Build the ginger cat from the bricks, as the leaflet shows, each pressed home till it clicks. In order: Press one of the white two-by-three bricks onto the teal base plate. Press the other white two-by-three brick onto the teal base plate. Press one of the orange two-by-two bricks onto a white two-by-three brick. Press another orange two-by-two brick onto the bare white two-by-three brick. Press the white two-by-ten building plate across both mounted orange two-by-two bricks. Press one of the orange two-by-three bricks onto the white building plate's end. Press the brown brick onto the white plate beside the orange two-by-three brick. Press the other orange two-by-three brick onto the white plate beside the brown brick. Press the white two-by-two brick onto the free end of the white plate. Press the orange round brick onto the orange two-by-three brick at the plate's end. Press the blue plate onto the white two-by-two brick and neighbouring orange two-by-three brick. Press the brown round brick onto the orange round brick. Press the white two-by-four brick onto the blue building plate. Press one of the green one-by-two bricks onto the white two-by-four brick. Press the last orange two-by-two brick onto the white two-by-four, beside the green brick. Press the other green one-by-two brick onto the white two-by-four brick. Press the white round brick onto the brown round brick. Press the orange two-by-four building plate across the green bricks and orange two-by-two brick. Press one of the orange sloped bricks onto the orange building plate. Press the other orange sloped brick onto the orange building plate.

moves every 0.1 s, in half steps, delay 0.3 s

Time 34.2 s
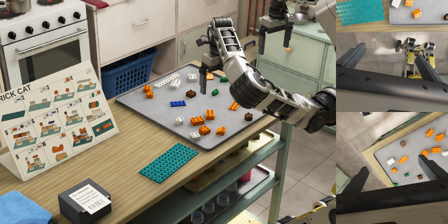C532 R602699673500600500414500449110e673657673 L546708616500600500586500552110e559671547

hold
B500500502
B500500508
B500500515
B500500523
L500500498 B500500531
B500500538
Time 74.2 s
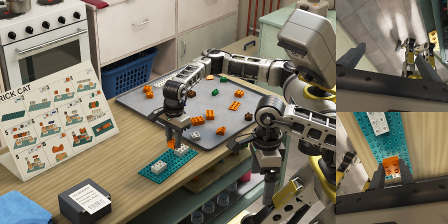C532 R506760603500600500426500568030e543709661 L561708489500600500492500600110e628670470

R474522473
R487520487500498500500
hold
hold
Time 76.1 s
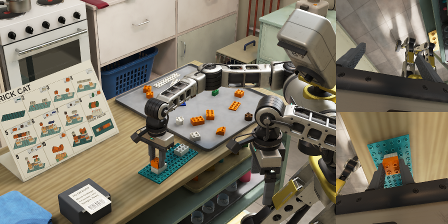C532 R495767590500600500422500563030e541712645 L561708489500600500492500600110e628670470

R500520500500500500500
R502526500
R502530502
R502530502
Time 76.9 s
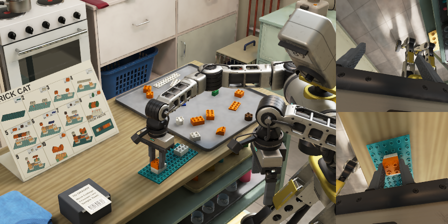C532 R495768589499600500422499563030e541713645 L561708489500600500492500600110e628670470

R500504500500500498510
R500500500
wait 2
R500496500
R500482500
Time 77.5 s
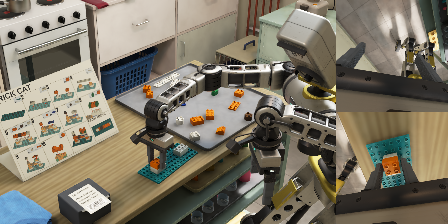C532 R495768590500600500422500563040e541713645 L561708489500600500492500600110e628671470

R502466504
R513454519
R526454538500500500504
R542470560500498500500
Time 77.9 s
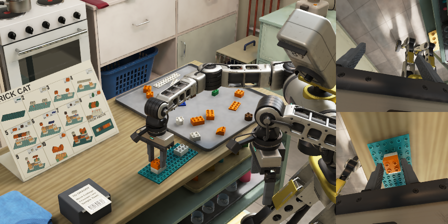C532 R495764590500600500422500563040e541711646 L561708489500600500492500600110e628670470

R555488577
R559498587500498500500
R561504588e538498600
R561506588500498498500
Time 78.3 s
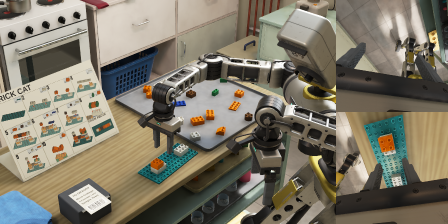C532 R503757602499600500422500562044e543708662 L561708489500600500492500600110e628670470

R561506588500498498500
R561506588
R561506588502498498500
R561506588502496498500
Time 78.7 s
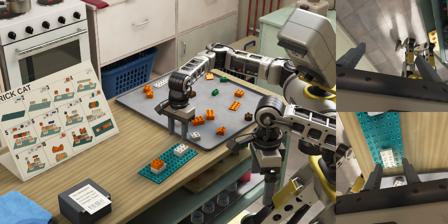C532 R516758622499600499421500561044e553708684 L561708489500600500492500600110e628670470

R561506588
R559506587500498500500
R559504587500498500500
R559504587500498498500
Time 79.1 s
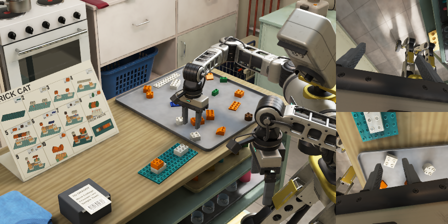C532 R529759642499600500420500560044e569709702 L561708489500600500492500600110e628670470

R561506586500498498500
R561506588
R559504589502498500500
R559504587
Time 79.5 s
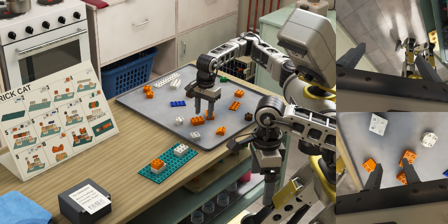C532 R542760661499600499419500559044e592710714 L561708489500600500492500600110e628670470

R561504586500498498500e613504505
R561504586500498498500e610508497
R559504587500498500500e603506488
R559504589500498500500e597502482
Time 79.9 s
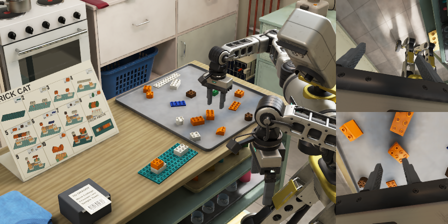C532 R555761681499600500418500557044e617710718 L561708489500600500492500600110e628671470

R559504589502498500500e587506473
R559504587502498500500
R559506585500498498500
R555508577500498498500
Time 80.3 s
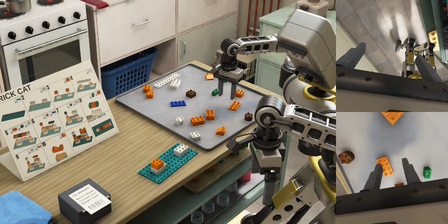C532 R568762700499600500417500556044e639711714 L561708489500600500492500600110e628671470

R544512565e537506480
R531520546502498500500
R520524529
R509516513
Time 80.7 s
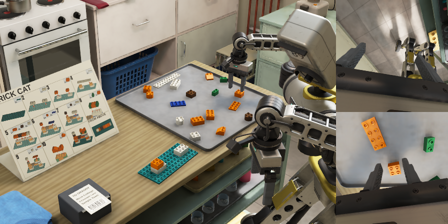C532 R579763717500600499417500555044e651712709 L561708489500600500492500600110e628671470

hold
hold
hold
R500514498
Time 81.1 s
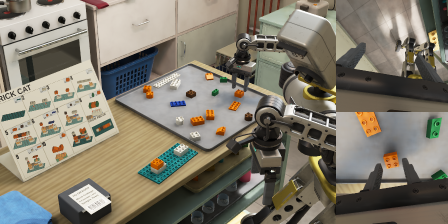C532 R582767721500600500416500555044e653712708 L561708489500600500492500600110e628671470

R500530498
R500530498
R500522498
hold
R500504500
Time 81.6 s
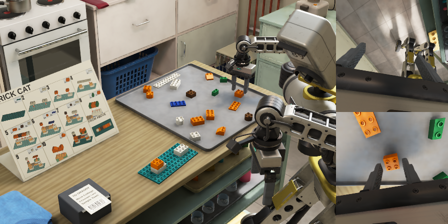C532 R582771721500600500416500555044e653712708 L561708489500600500492500600110e628671470

hold
hold
R500500500500500500460
R500500500500500500460
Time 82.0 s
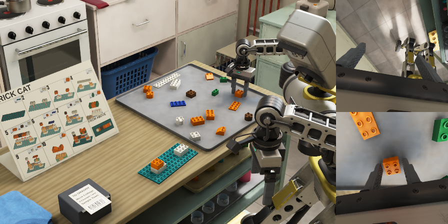C532 R582773721500600500416500555044e653712708 L561708489500600500492500600110e628671470

R500500500500500500462
hold
R500496500
R500480500
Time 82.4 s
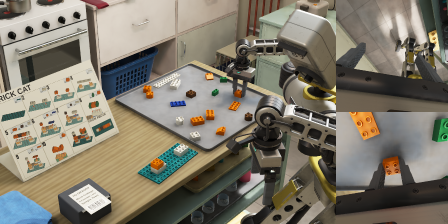C532 R582773721500600500416500555030e653712708 L561708489500600500492500600110e628671470

R498464496e500502500
R487454479e492504504
R471452456500502500500
R454466433
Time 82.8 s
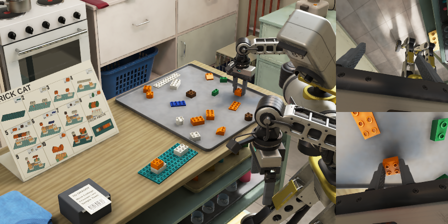C532 R581769720500600500416500555030e653712708 L561708489500600500492500600110e628671470

R443484415500502498500
R440492409e430498532
R440494407498502500500e422504529
R438496408498504502500
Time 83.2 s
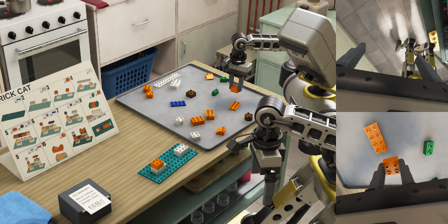C532 R573761707500600500417500556030e644711712 L561708489500600500492500600110e628670470

R438496408
R440498407500502500500
R438498408
R438500408498504500500
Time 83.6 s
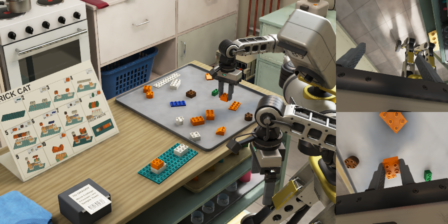C532 R560760686500600500418500557030e624711717 L561708489500600500492500600110e628671470

R438500408
R440498407
R440498407500502502500e385494461 Le500498500
R438498408500504502500e391490452
